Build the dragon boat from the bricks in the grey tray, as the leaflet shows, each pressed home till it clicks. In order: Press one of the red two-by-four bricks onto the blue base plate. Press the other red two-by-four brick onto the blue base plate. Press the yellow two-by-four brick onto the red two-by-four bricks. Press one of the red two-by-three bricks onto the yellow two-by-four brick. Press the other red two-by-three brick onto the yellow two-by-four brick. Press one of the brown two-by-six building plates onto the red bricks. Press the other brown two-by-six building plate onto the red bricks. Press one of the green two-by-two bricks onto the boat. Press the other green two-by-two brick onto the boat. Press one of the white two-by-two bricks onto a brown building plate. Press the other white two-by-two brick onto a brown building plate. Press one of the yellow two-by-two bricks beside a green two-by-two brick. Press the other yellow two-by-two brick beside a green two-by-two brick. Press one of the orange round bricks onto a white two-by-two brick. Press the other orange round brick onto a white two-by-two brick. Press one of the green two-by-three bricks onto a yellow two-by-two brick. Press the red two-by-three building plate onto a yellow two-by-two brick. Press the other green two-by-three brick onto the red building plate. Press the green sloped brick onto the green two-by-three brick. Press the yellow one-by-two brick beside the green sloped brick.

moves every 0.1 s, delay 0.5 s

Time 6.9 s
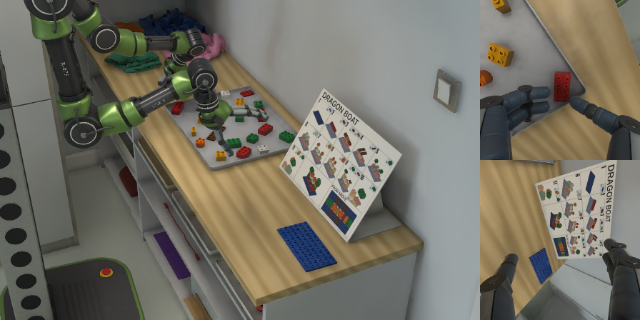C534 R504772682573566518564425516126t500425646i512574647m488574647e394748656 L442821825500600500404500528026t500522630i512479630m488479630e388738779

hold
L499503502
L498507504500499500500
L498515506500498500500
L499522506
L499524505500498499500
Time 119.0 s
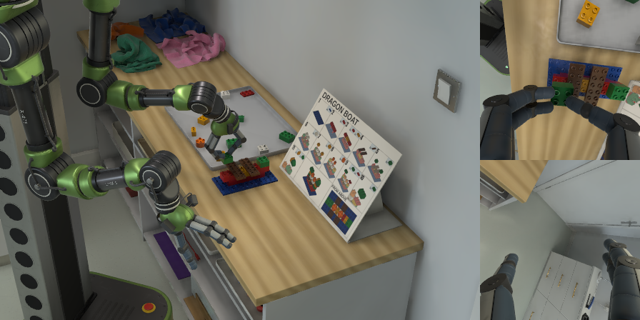C534 R482785570568566469560425473126t500425646i512574647m488574647e380762618 L488812711500600500591500543015t500516629i512485630m488485630e391760732

L499503500
L499509499
L499513499
L500514500
L500512500
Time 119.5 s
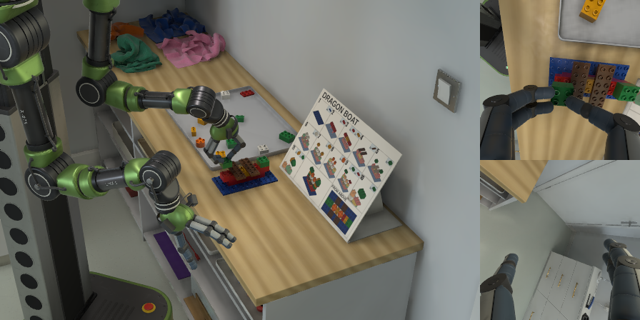C534 R482785570568566469560425473126t500425646i512574647m488574647e380762618 L488814710500600500591500541015t500516629i512485630m488485630e390760732

L500508501
hold
hold
hold
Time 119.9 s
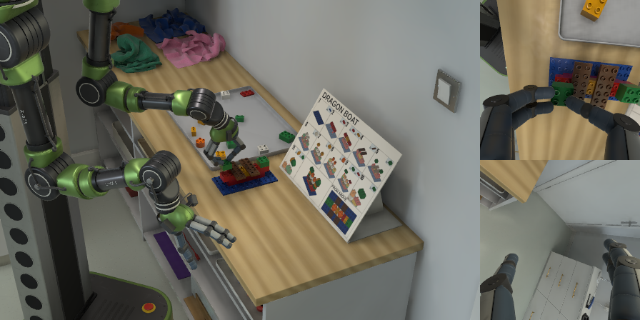C534 R482785570568566469560425473126t500425646i512574647m488574647e380762618 L488817710500600500591500541015t500516629i512485630m488485630e391760732

hold
L499500500
hold
hold
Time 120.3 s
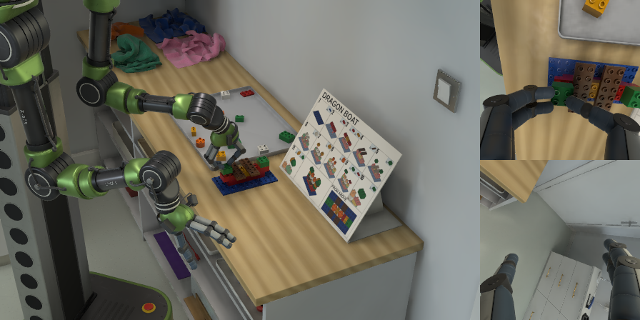C534 R482785570568566469560425473126t500425646i512574647m488574647e380762618 L488819710500600500591500541015t500516629i512485630m488485630e391760732

L499501501
L499503501
L499504501
hold
L500501501
L501500501
hold
L500500500
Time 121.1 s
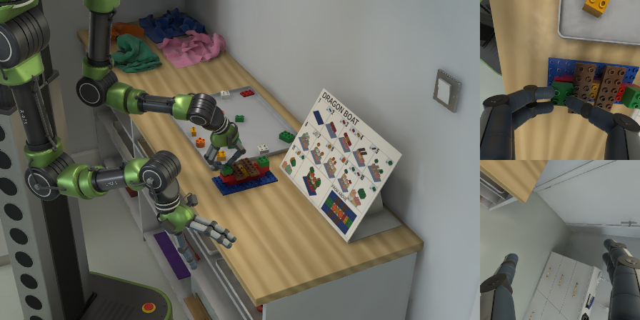C534 R482785570568566469560425473126t500425646i512574647m488574647e380762618 L488820710500600500591500541015t500516629i512485630m488485630e391760732

L499502500
L499503501
L498507501500500501500
L497510501
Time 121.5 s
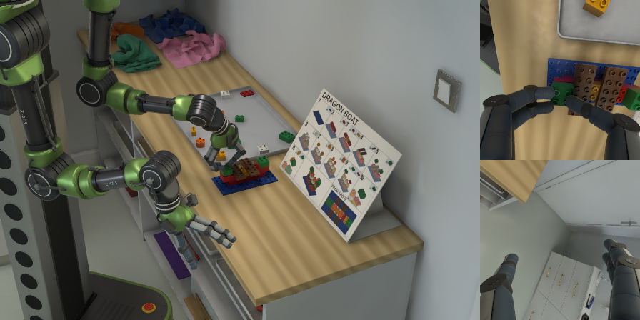C534 R482785570568566469560425473126t500425646i512574647m488574647e380762618 L488821710500600500591500541015t500516629i512485630m488485630e391760732

L497512502
L496512502
L497510502t500495499m500505498
L497510502500499502500
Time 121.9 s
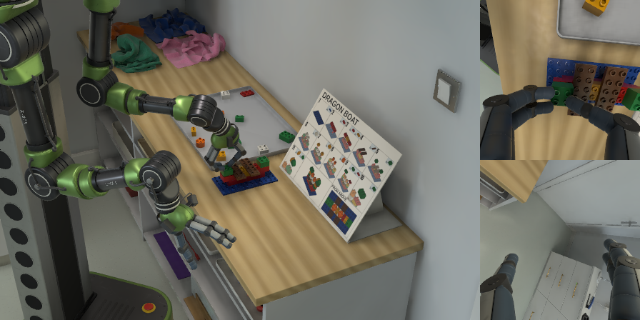C534 R482785570568566469560425473126t500425646i512574647m488574647e380762618 L489821710500600500591500541015t500516629i512485630m488484630e391760732

hold
hold
hold
L497504501500500501500t500496499i500504499m500504499
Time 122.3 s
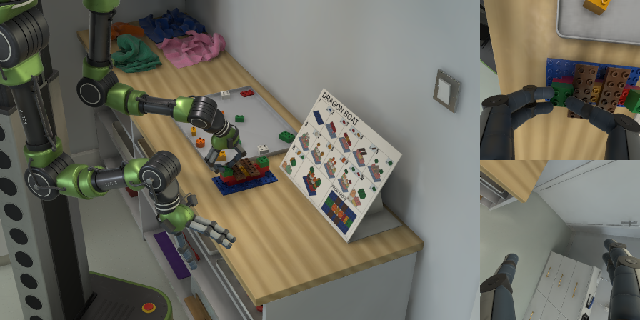C534 R482785570568566469560425473126t500425646i512574647m488574647e380762618 L489822710500600500591500541015t500516628i512484630m488484630e391760732

L498499500500500500500t500499500i500501500m500501500
L498497500t500501500i500499500m500499500
L498495500t500502500i500498500m500498500
L498492500t500504500i500496500m500496500
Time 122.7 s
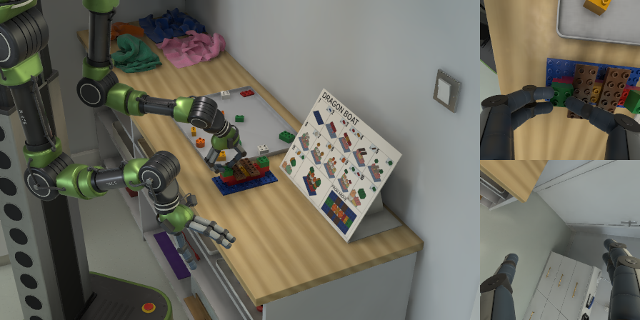C534 R481785570568566469560425473126t500425646i512574647m488574647e380762618 L489822710500600500591500542015t500516628i512484630m488484630e392760732

L498488500m500496500
L499483502t500503501i500497500
L499478505500499500500t500502501
L500475515500495500500t500502501i500499500
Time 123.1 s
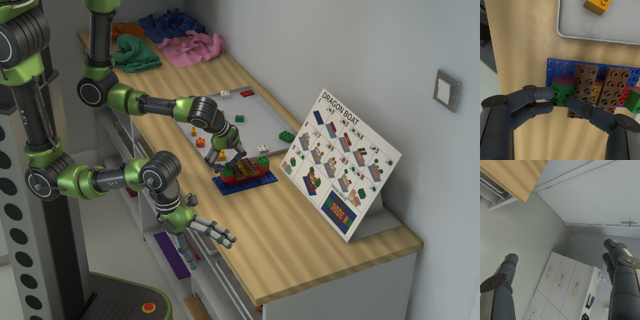C534 R482785570568566469561425473126t500425646i512574647m488574647e380762618 L489822710500600500591500542016t500516628i512484630m488484630e391760732

L499477528500490500500i500499501
L499484546500482500500t500501501
L498491563500476500500
L499496576500471500500
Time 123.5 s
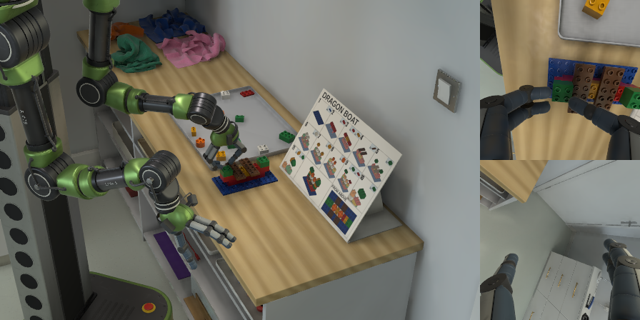C534 R482785570568566469560425473126t500425646i512574647m488574647e380762618 L488817711500600500591500542024t500521628i512480630m488480630e391760732

L498499584500469500500
L498501587501467500500
L498502589501467500500
L498502589501468500500
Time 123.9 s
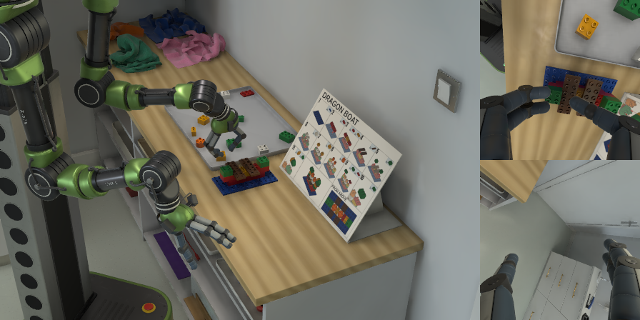C534 R482785570568566469560425473126t500425646i512574647m488574647e380762618 L488812720500600499585500553026t500522629i512479631m488479630e389760731

L498501590501470501500
L498501590502472501500
L498501591502473501500
L498501590502475500500
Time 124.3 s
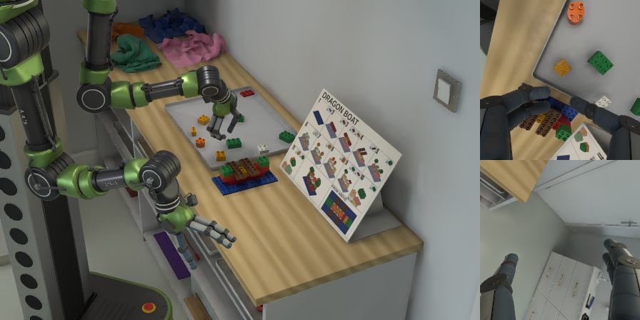C534 R482785570568566469560425473126t500425646i512574647m488574647e380762618 L488811750500600498558501581026t500522630i512479631m488479630e392761723

L498501590501476500500
L498501590501478500500
L498501590501480501500
L498501590501481501500
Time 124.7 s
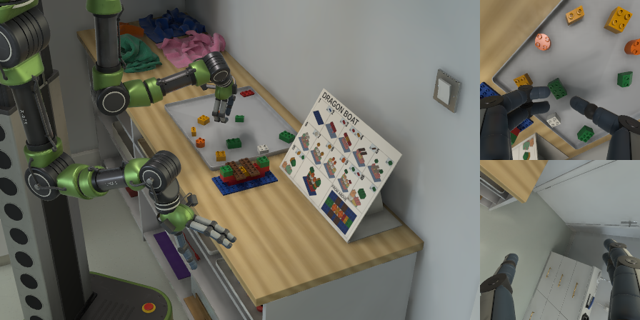C534 R482785570568566469560425473126t500425646i512574647m488574647e380762618 L487812778500600498530502596026t500522630i512479631m488479630e405762723

L499500590501483500500
L499500589501485500500
L499501586502486500500
L498506575502489500500
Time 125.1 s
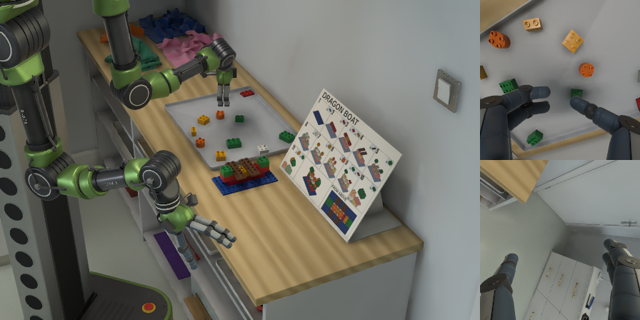C534 R482785570568566469560425473126t500425646i512574647m488574647e380762618 L487813807501600498505502600026t500522630i512479631m488479630e420761734

L498511560502491500500
L499517539501495500500
L499520522
L500516509
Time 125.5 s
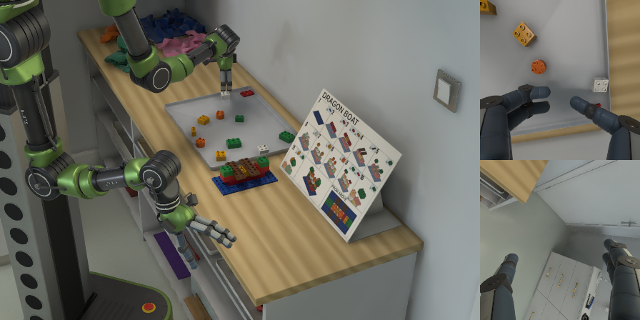C534 R482785570568566469561425473126t500425646i512574647m488574647e380762618 L486814835500600498487502599026t500522630i512479631m488479630e433755753

hold
hold
hold
hold
